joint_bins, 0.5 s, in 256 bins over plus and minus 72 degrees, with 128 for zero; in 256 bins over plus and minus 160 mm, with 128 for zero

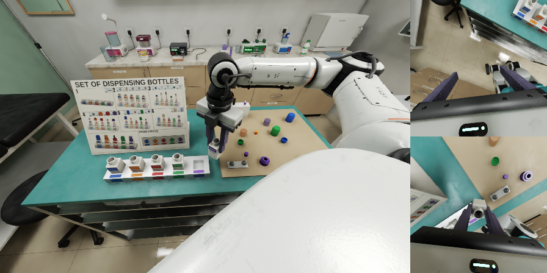R joints 94 64 -89 124 -86 93 -46, 369 -265 110, 0 0 -100, -96 -27 0, 39. L joints 121 71 -90 121 115 -109 55, 330 310 250, 0 0 -100, 0 -100 0, 128. Torso joints 376. Base. Head -36 46. Camera 135 -47 486, 56 -41 -72, -59 -81 0

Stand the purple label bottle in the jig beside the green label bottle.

131 116 125 126 129 126 101 70 129 127 129 127 129 127 128 255 124 128 128 128 128 128
